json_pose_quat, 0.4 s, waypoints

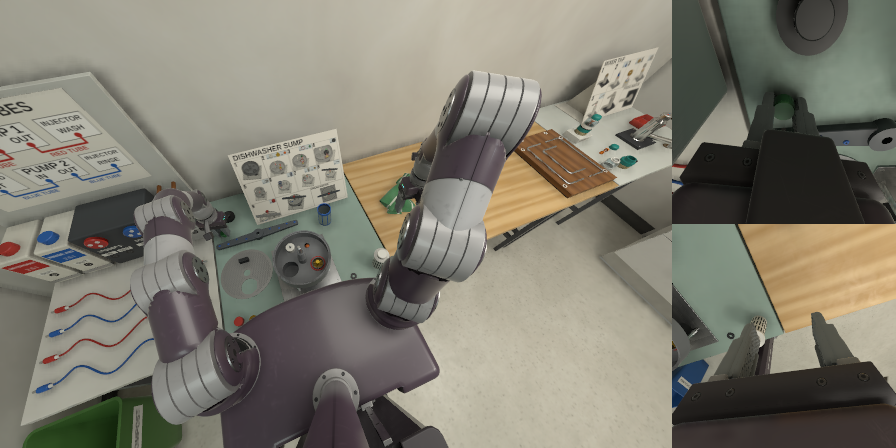R 314 -397 1086, -1 1 -100, -17 -99 -1, 63. L 580 255 868, 0 -1 -100, -23 -97 1, 25. Base. Camera 6 -25 1689, 47 -18 -86, -36 -93 0
{"right": {"position": [0.314, -0.397, 1.086], "rotation": [0.003, -0.996, 0.084, 0.003], "gripper": 0.063}, "left": {"position": [0.580, 0.255, 0.868], "rotation": [0.003, 0.994, -0.114, 0.001], "gripper": 0.025}, "base": [0.000, 0.000, 0.000]}

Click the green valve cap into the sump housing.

{"right": {"position": [0.315, -0.396, 1.086], "rotation": [0.005, -0.996, 0.084, 0.002]}, "left": {"position": [0.577, 0.252, 0.890], "rotation": [0.001, 0.994, -0.111, -0.002], "gripper": 0.015}}
